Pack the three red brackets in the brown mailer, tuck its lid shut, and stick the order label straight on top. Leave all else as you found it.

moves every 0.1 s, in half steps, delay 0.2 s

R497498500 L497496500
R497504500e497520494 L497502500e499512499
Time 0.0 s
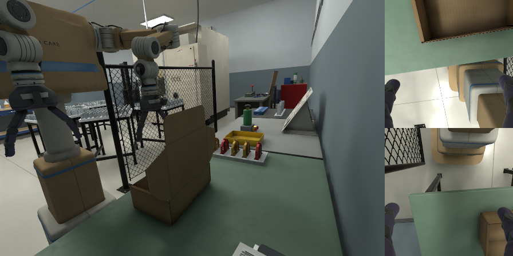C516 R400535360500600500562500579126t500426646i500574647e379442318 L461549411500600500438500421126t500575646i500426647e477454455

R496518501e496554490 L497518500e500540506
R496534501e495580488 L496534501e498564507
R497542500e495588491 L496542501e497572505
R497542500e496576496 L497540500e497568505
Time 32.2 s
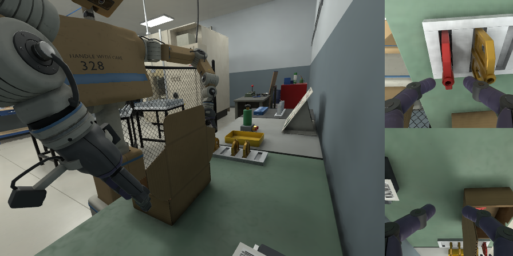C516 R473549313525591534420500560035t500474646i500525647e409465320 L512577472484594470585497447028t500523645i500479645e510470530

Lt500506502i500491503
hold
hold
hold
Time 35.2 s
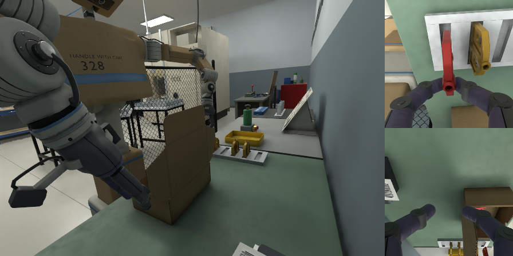C516 R473549313525591534420500560035t500474646i500525647e409465320 L511565471485594469585496447004t500511644i500490645e508467535

L456444432499502501500i500539473
L454462415497500497500
L459478403495500491500
L466488396491500487500
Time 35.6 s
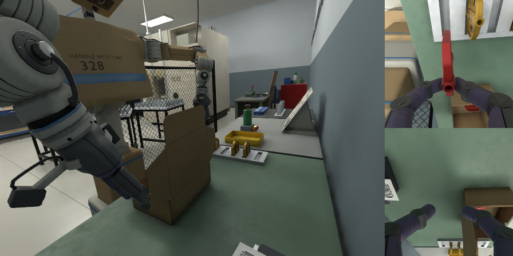C516 R473549313525591534420500560035t500474646i500525647e409465320 L503553457486594468584495447004t500511644i500490645e512464528

L472496394488498484500
L473500395487498482500e532510388
L469504393487500479500
L466506393486500478500
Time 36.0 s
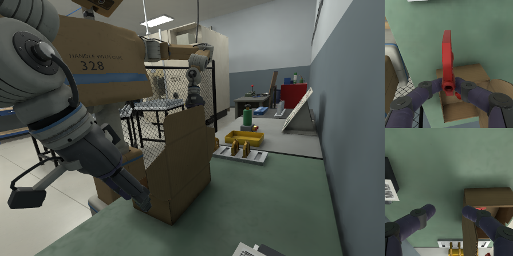C516 R473549313525591534420500560035t500474646i500525647e409465320 L497553434497592462584482448004t500511644i500490645e521466507

L465508397487500479500
L463510396487500479500
L462510397486500478500
L462508397486498478500
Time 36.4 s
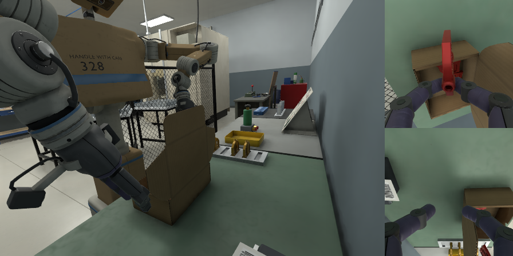C516 R473549313525591534420500560035t500474646i500525647e409465320 L490555411510588453579465450004t500511644i500490645e521472478

L464508403487500479500
L467508406487500479500e446520403
L475506423490500482500e450516426
L482504449492500488500
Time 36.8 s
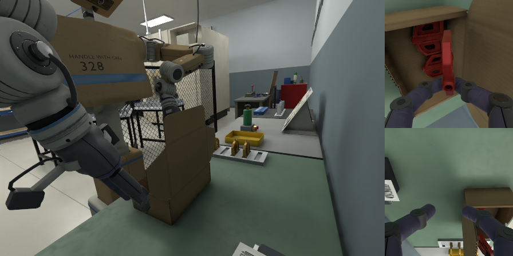C516 R473549313526591534420500560035t500474646i500525647e409465320 L483558388523581445573449455003t500511644i500490645e511478454

L491502475495500491500
L498498491
hold
hold
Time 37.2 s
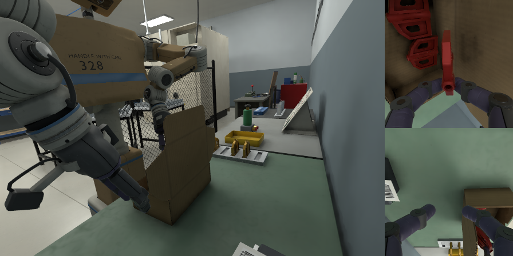C516 R473549313526591534420500560035t500474646i500525647e409465320 L481558380528577442569443457003t500511644i500490645e505480448

hold
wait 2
L501498507
hold
L500496506
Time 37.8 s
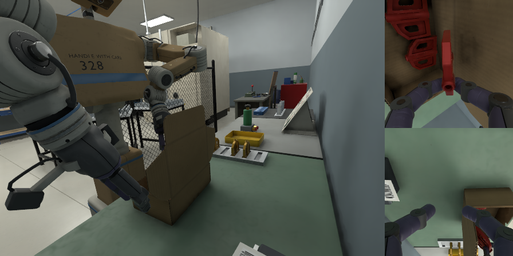C516 R473549313526591534420500560035t500474646i500525647e409465320 L481559381528577442569443457003t500511644i500490645e505480448

hold
hold
L501510501
L506528500500498500500
L509548498
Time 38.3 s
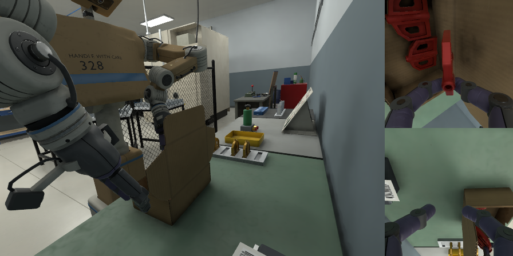C516 R473549313526591534420500560035t500474646i500525647e409465320 L481559381528577442569443457003t500511644i500490645e505480448

L509558495
L507556496
L504542499
L500528503
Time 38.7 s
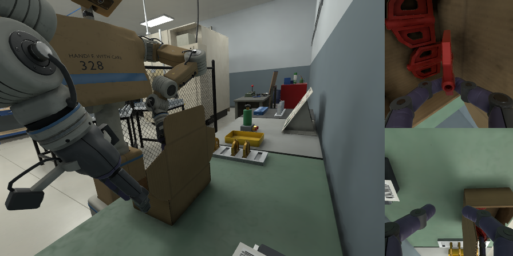C516 R473549313526591534420500560035t500474646i500525647e409465320 L483570379528577443570443457003t500510644i500490645e504486448

L498516504
hold
hold
hold
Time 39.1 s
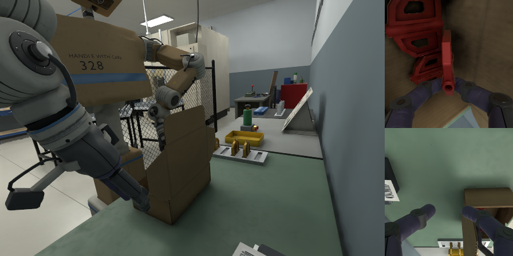C516 R473549313526591534420500560035t500474646i500525647e409465320 L483576379528577443570443457003t500510644i500490645e503488448

L500500503501500501500t500486494i500522489
L500502503503500506500t500501500i500501500
L501506501504500507500t500502500i500498500
L503506500505500509500t500504500i500496500
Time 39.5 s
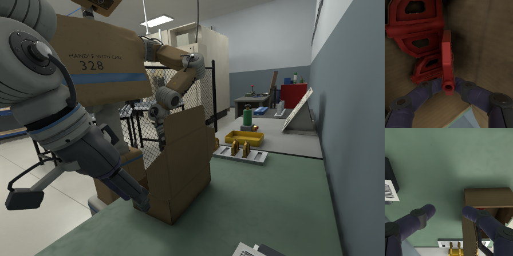C516 R473549313526591534420500560035t500474646i500525647e409465320 L483577379527578443570444457004t500511644i500490645e503488448

L501508501507500510500t500510500i500488500
L500510503506500513500t500522501i500477500e500496497
L498516504509500516500t500517501i500475500
L496520504512500519500t500510501i500479499
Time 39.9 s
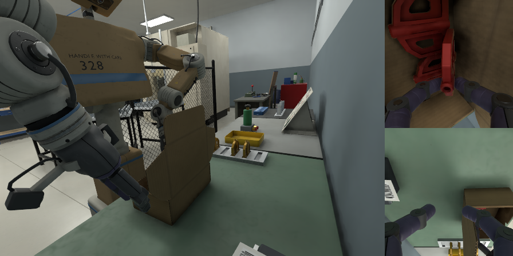C516 R473549313526591534420500560035t500474646i500525647e409465320 L483579379522582447574451455020t500519645i500482646e503487448

R497496505 L493524507513500521500i500487499
L490522509512500519500
L485514511509500516500i500502501
L482504513508500512500i500508501
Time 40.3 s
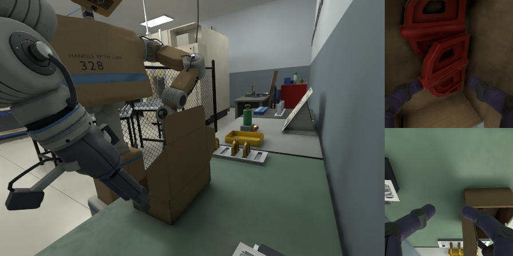C516 R473549313526591534420500560035t500474646i500525647e409465320 L482584380510588454580465451058t500533646i500458645e503489449

L485486513505500509500i500509501
L488468511504500507500i500507501
L495442510
L502418511i500502500
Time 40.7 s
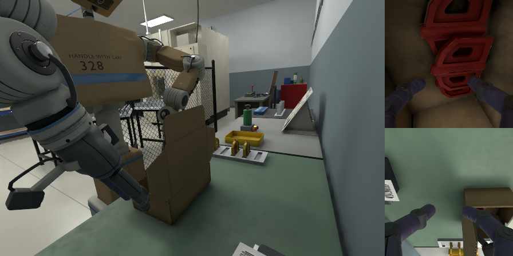C516 R473549313526591534420500560035t500474646i500525647e409465320 L479584382503591458583475450052t500533646i500465646e504487449

L512408522496502504500i500501500
L518410532492502509500
L527428545486504518500e555460588
L534446556479506524500e554478621
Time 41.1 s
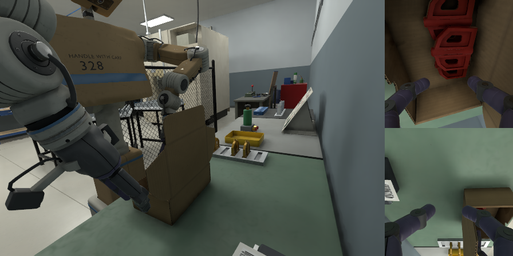C516 R472550313526590534420500560035t500474646i500525647e409465320 L480567385500590457583476450049t500533646i500467647e512476456

L536454562476506527500
L538456560474506528500
L538454560474506528500
L536456559474506528500
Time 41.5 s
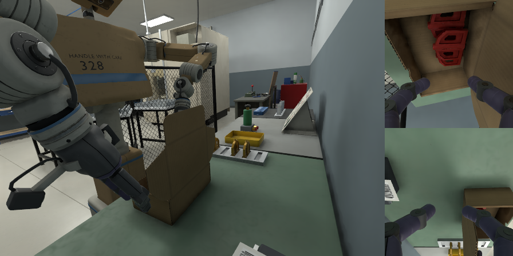C516 R473549313525591534420500560035t500474646i500525647e409465320 L487556396483582445585483450049t500533646i500467647e521473484

L538454552472506528500
L542452541473506527500
L547450528473504527500
L549448515472502525500
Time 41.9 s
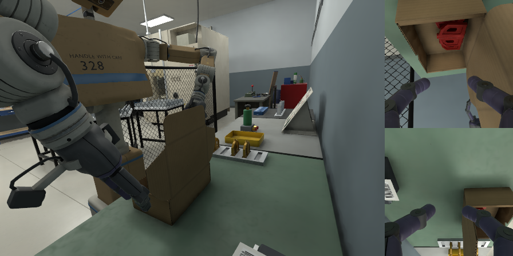C516 R473549313526591534420500560035t500474646i500525647e409465320 L495546407466564432585491449049t500533646i500467647e520473506

L550446511472502525500
L551446509472502525500
L550452499475502523500
L546460486479500519500
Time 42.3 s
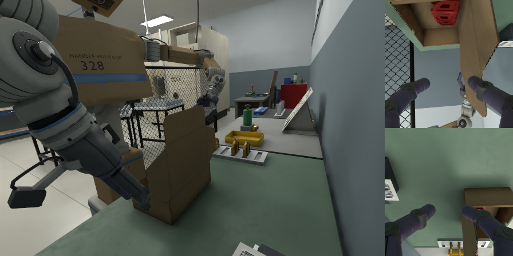C516 R473549313525591534420500560035t500474646i500525647e409465320 L505534410454542422585497448049t500533646i500467647e518474513

L536474468487500512500
L523488460494500505500
L510496472
hold
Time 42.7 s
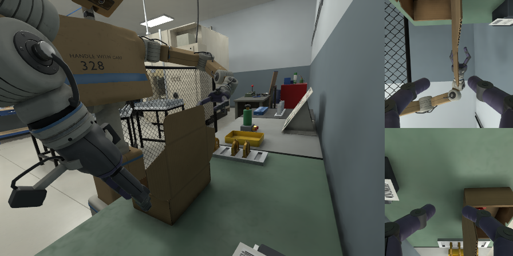C516 R473549313525591534420500560035t500474646i500525647e409465320 L515527406449526418585500448049t500533646i500467647e519478507

hold
hold
hold
hold
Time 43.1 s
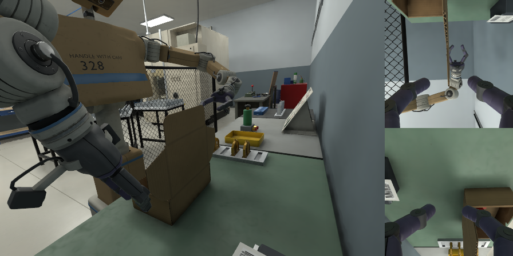C516 R473549313526591534420500560035t500474646i500525647e409465320 L515527403450526418585500448049t500533646i500467647e519478506

L497498497
hold
hold
hold
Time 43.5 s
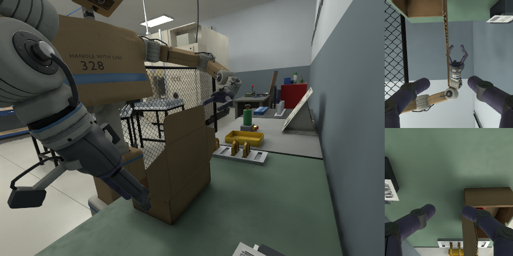C516 R473549313525591534420500560035t500474646i500525647e409465320 L516527403450526418585500448049t500533646i500467647e519479505

L492496494t500495500i500505500
L487496485
L480498475t500495500i500505500
L475498466t500495500i500505500
L474496462t500495500i500505500
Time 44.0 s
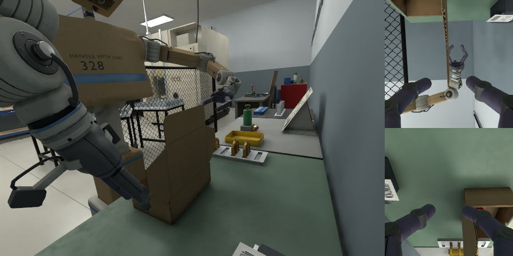C516 R473549313525591534420500560035t500474646i500525647e409465320 L514527401450526418585500448041t500529646i500471647e519479504

L474496462499500499500t500497499i500504499
L478496472t500487496i500519494
L484496482t500495499i500507498
L491496492t500488496i500518494
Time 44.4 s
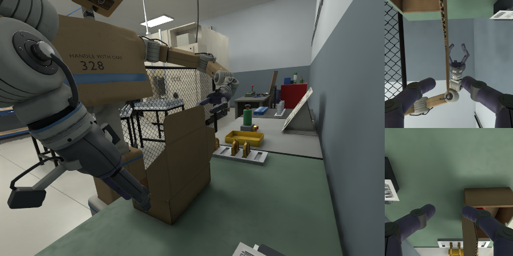C516 R473549313525591534420500560035t500474646i500525647e409465320 L509527393449526418585500448031t500524645i500476646e519481499

Lt500507502i500492503
hold
Lt500509503i500488504
L499498501
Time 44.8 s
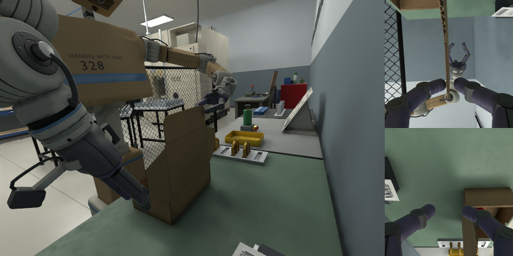C516 R473549313525591534420500560035t500474646i500525647e409465320 L508527391450526418585500448015t500518644i500486644e520481498

hold
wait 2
Lt500496500i500504500
hold
Lt500496500i500504500
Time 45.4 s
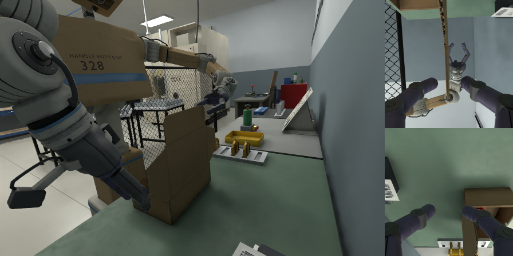C516 R473549313525591534420500560035t500474646i500525647e409465320 L508527391450526418585500448029t500524646i500478646e520481498

Lt500496500i500504500
Lt500496500i500504500
Lt500496500i500504500
Lt500496500i500504500
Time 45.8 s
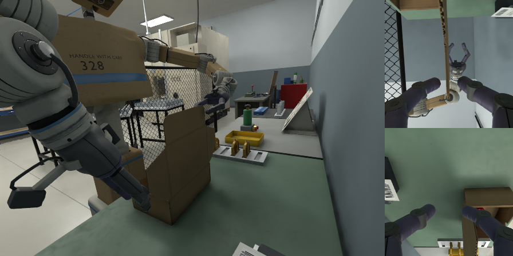C516 R473549313525591534420500560035t500474646i500525647e409465320 L508527391450526418585500448019t500518646i500482646e520481498

Lt500496500i500504500
Lt500496500i500504500
Lt500496500i500505500
Lt500496500i500505500
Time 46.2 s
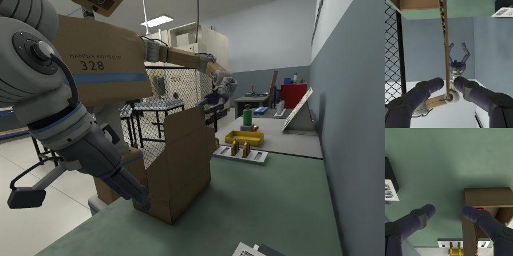C516 R473549313525591534420500560035t500474646i500525647e409465320 L508527391450526418585500448010t500513646i500487646e520481498

Lt500496500i500505500
Lt500496500i500505500
Lt500499500i500501500
Lt500495497i500509495
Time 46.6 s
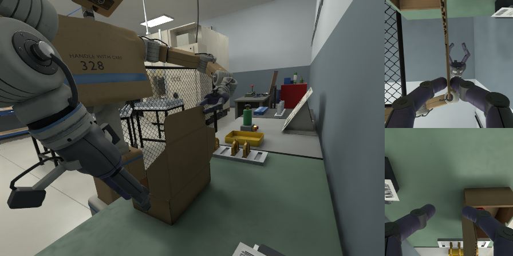C516 R473549313525591534420500560035t500474646i500525647e409465320 L508527391450526418585500448001t500509646i500491647e520481498

Lt500489494i500518490
Lt500485492i500523487
hold
hold
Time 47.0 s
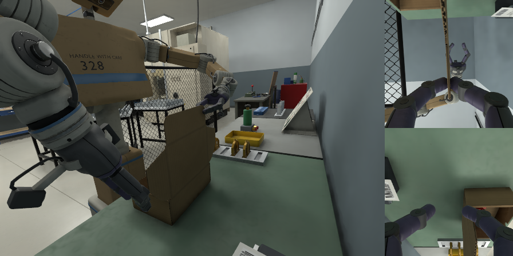C516 R473549313525591534420500560035t500474646i500525647e409465320 L508527391450526418585500448000t500507645i500493646e520481498

L500498503
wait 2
L497498503499500499500e502496493
L494498505495500491500
L493498507491500484500
L491500508484500476500
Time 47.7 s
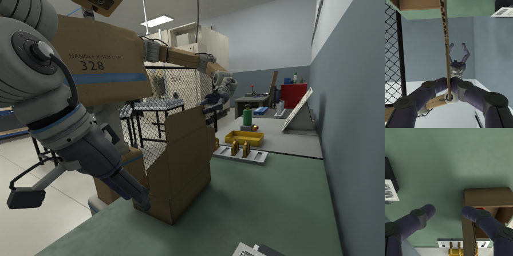C516 R473549313525591534420500560035t500474646i500525647e409465320 L508527391450526417585498448000t500507645i500494646e520480498

L488500508482500471500
L488500508480498469500
L488502508480500469500
L487504509482500468500
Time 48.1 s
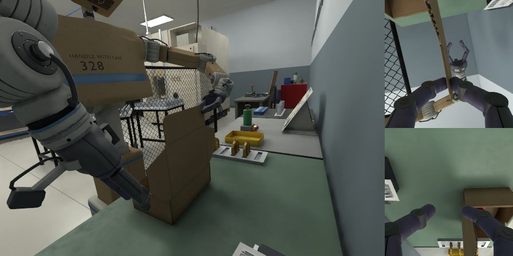C516 R473549313526591534420500560035t500474646i500525647e409465320 L506527392455525414583477449000t500508645i500494646e519480502

L485506511481500466500
L485508511481500466500
L485510511480500469500
L487512509480498469500i500520489
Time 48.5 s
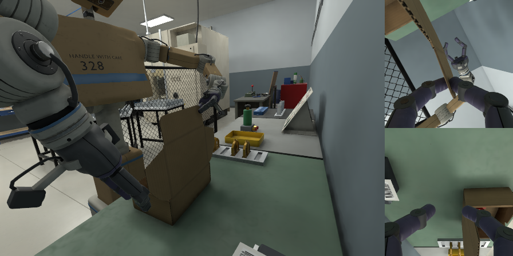C516 R473549313526591534420500560035t500474646i500525647e409465320 L504528393460522411574450454000t500508645i500494645e518481505

L487514509481498466500
L487518509482500465500
L487520509482500468500
L487522509482500468500t500482492i500518491e495516494
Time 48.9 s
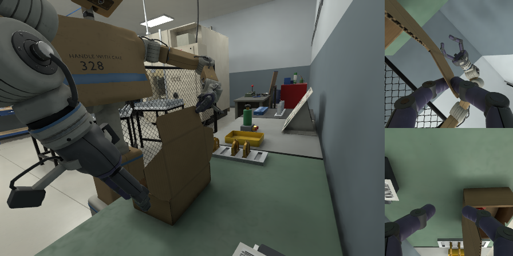C516 R473549313526591534420500560035t500474646i500525647e409465320 L502529395465517408560428464000t500510646i500495645e517484507

L488524508483498466500
L491524505482498465500t500481491i500516492
L491526505482500468500
L490524507482500468500
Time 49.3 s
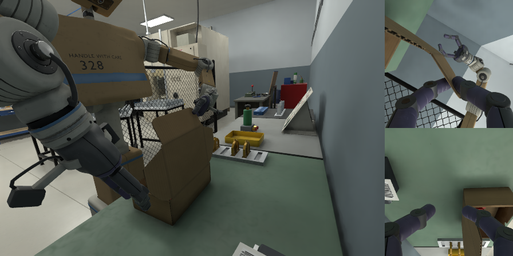C516 R473549313526591534420500560035t500474646i500525647e410465320 L499531396469511406540412476000t500512647i500497645e516487507

L490522507482498468500i500514493
L493520504482498468500
L494522505481500466500
L496522504481500466500t500481490
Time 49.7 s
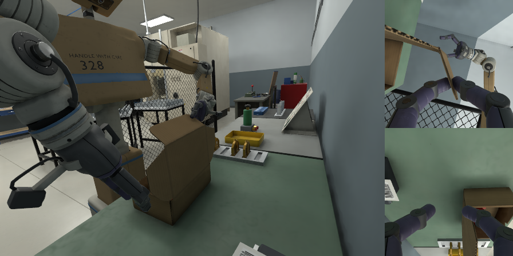C516 R473549313525591534420500560035t500474646i500525647e409465320 L498535397471505404519402489000t500511646i500497645e514493506

L497522503482498468500
L497522503481498466500
L499520501479500468500
L500522500479500468500
